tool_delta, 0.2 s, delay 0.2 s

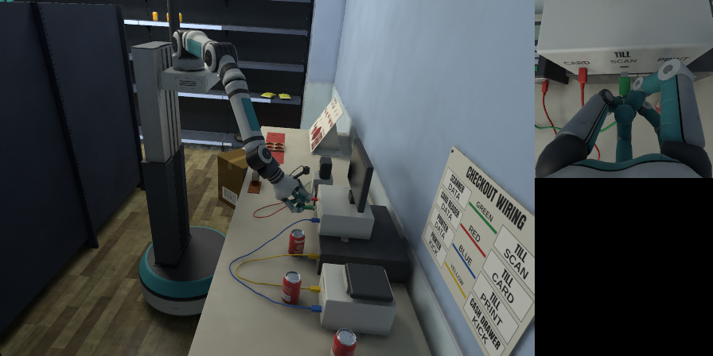R 167 629 990, 68 73 -2, -64 58 -50, 16, tips 0 16 121, 19 -10 106, 7 7 134, 13 -18 89, -7 -2 133. Base. Camera 760, 2 46 89, 100 -5 0

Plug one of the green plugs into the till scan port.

R501499503500501500497t500502498i500500499m489493491r499501504l510505491
